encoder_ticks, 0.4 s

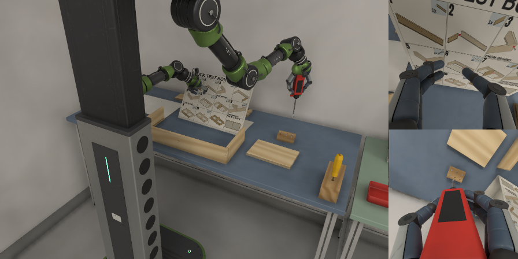R joints 17 37 69 -25 -74 -136, 705 -442 294, 5 2 -100, -50 86 0, 35, tips 0 -26 144, 12 26 146, -12 26 146. L joints -11 5 91 40 -54 77, 646 83 195, 65 2 -76, 5 -100 2, 33, tips 0 26 146, 12 -25 147, -12 -25 147. Torso joints 757. Base. Camera -794 -727 905, 74 44 -50, 51 -86 -1
2238,2469,2831,1762,1206,504,35,0,-26,144,12,26,146,-12,26,146,1928,2107,3079,2498,1429,2925,33,0,26,146,12,-25,147,-12,-25,147,757,0,0,2048

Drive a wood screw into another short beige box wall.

2240,2470,2831,1766,1206,503,20,0,13,123,12,-8,132,-12,-7,133,1928,2108,3078,2498,1430,2925,34,0,25,145,12,-25,147,-12,-25,147,758,-54,-77,2046
